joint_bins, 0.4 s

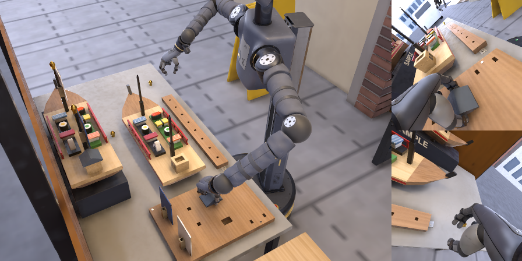R joints 42 80 -64 133 36 -60 65, 430 -300 113, 0 0 -100, 100 0 0, 30, tips 15 24 124, 24 69 125, 6 70 125, -10 40 66, -21 39 60. L joints 66 90 -105 88 140 -49 -104, 349 480 17, 0 0 -100, -35 94 0, 56, tips 15 -10 125, 24 -82 126, 7 -81 126, -10 -40 66, -21 -39 59. Torso joints 725. Base. Camera 532 1384 1205, -10 -73 -67, -99 15 -1

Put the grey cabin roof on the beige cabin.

128 128 128 128 128 128 128 82 128 128 128 128 128 128 128 128 128 128 128 128 128 128 128 128 128 128 128 128 128 129 103 129 115 126 127 134 127 127 133 127 128 128 126 129 128 126 128 128 128 128
